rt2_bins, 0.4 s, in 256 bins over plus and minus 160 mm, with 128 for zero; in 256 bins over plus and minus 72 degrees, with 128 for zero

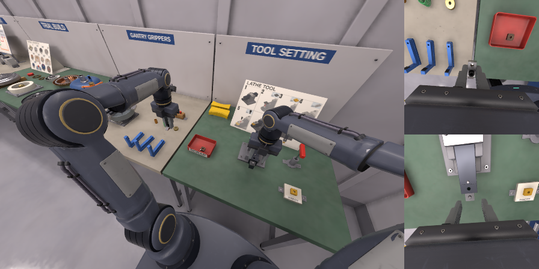R 447 -45 132, 0 0 -100, 1 -100 0, 42. L 415 375 194, -1 0 -100, 0 -100 0, 17. Base. Camera 46 34 627, 63 29 -72, 41 -91 0

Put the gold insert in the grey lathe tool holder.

0 118 52 128 128 128 128 157 128 128 128 128 128 128 255 128 128 128
